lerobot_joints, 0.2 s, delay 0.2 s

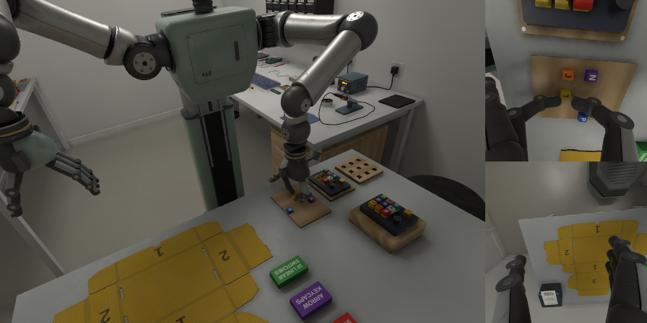R joints -7 126 -1 105 -71 32 23, 420 -525 263, 0 0 -100, 0 100 0, 126, tips 0 -75 145, 23 74 147, 0 74 147, -23 74 147. L joints 95 15 -114 100 -66 1 -6, 481 46 20, 0 0 -100, 100 2 0, 13, tips 0 17 129, 23 -102 129, 0 -14 131, -23 -100 132. Torso joints 712. Base. Camera 998 -339 603, -76 33 -56, 46 88 -10
{"right_j1.pos": -7.2, "right_j2.pos": 126.0, "right_j3.pos": -0.6, "right_j4.pos": 104.8, "right_j5.pos": -70.6, "right_j6.pos": 31.9, "right_j7.pos": 22.6, "right_grip.pos": 100, "right_thumb_x.pos": 0.0, "right_thumb_y.pos": -75.3, "right_thumb_z.pos": 145.1, "right_index_x.pos": 23.0, "right_index_y.pos": 73.6, "right_index_z.pos": 146.7, "right_middle_x.pos": 0.0, "right_middle_y.pos": 73.6, "right_middle_z.pos": 146.7, "right_ring_x.pos": -23.0, "right_ring_y.pos": 73.6, "right_ring_z.pos": 146.7, "left_j1.pos": 94.9, "left_j2.pos": 15.5, "left_j3.pos": -114.3, "left_j4.pos": 99.6, "left_j5.pos": -66.2, "left_j6.pos": 0.5, "left_j7.pos": -5.8, "left_grip.pos": 11, "left_thumb_x.pos": 0.0, "left_thumb_y.pos": 16.6, "left_thumb_z.pos": 129.1, "left_index_x.pos": 23.0, "left_index_y.pos": -102.5, "left_index_z.pos": 129.2, "left_middle_x.pos": 0.0, "left_middle_y.pos": -14.3, "left_middle_z.pos": 130.9, "left_ring_x.pos": -23.0, "left_ring_y.pos": -99.7, "left_ring_z.pos": 131.8, "t1.pos": 712.3, "forward.pos": 0.0, "left.pos": 0.0, "turn_left.pos": 0.0}

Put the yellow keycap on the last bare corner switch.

{"right_j1.pos": -7.2, "right_j2.pos": 126.0, "right_j3.pos": -0.6, "right_j4.pos": 104.8, "right_j5.pos": -70.6, "right_j6.pos": 31.9, "right_j7.pos": 22.6, "right_grip.pos": 100, "right_thumb_x.pos": 0.0, "right_thumb_y.pos": -75.3, "right_thumb_z.pos": 145.1, "right_index_x.pos": 23.0, "right_index_y.pos": 73.6, "right_index_z.pos": 146.8, "right_middle_x.pos": 0.0, "right_middle_y.pos": 73.6, "right_middle_z.pos": 146.8, "right_ring_x.pos": -23.0, "right_ring_y.pos": 73.6, "right_ring_z.pos": 146.8, "left_j1.pos": 94.2, "left_j2.pos": 15.5, "left_j3.pos": -114.7, "left_j4.pos": 99.5, "left_j5.pos": -65.7, "left_j6.pos": -0.2, "left_j7.pos": -6.0, "left_grip.pos": 11, "left_thumb_x.pos": 0.0, "left_thumb_y.pos": 16.7, "left_thumb_z.pos": 129.2, "left_index_x.pos": 23.0, "left_index_y.pos": -102.9, "left_index_z.pos": 129.1, "left_middle_x.pos": 0.0, "left_middle_y.pos": -14.1, "left_middle_z.pos": 130.8, "left_ring_x.pos": -23.0, "left_ring_y.pos": -103.1, "left_ring_z.pos": 128.5, "t1.pos": 712.3, "forward.pos": 0.0, "left.pos": 0.0, "turn_left.pos": 0.0}
